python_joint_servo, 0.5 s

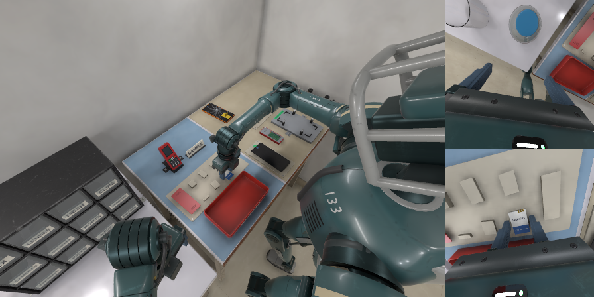R joints 76 33 -89 106 -103 86 -94, 420 -101 18, 0 1 -100, -22 -98 -1, 40. L joints 87 65 -67 118 -81 109 -125, 377 283 199, -1 1 -100, 1 -100 -1, 110. Torso joints 416. Base. Camera 233 295 715, 29 -56 -78, -89 -45 0
right.servo_j([1.332, 0.581, -1.555, 1.849, -1.796, 1.508, -1.648])
right.gripper.move(0.040)
left.servo_j([1.511, 1.132, -1.166, 2.067, -1.419, 1.900, -2.180])
left.gripper.move(0.110)
torso.move(0.416)
base.move(0.000, 0.000, 0.000)

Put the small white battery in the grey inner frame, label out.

right.gripper.move(0.031)
